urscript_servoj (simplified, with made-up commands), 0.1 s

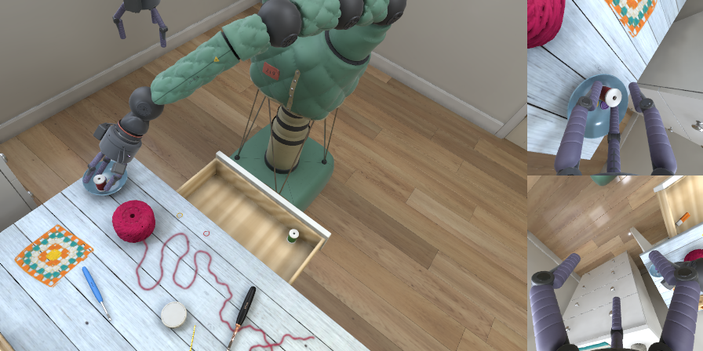R joints -3 21 8 95 -23 59 16, 532 -209 386, 0 0 -100, 0 100 0, 102. L joints -16 85 -2 48 -54 20 -49, 819 -103 159, 62 -16 -77, 74 -20 64, 46. Torso joints 201. Camera 1029 463 956, -52 -27 -81, -62 78 13
right: servoj([-0.0598, 0.3678, 0.1363, 1.6597, -0.4097, 1.0365, 0.2809])
right: rq_move(0)
left: servoj([-0.2855, 1.4832, -0.0262, 0.8378, -0.9420, 0.3532, -0.8500])
left: rq_move(139)
set_torso([0.201])

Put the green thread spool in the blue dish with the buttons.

left: servoj([-0.2898, 1.4208, 0.0030, 0.8909, -0.9888, 0.3443, -0.7966])
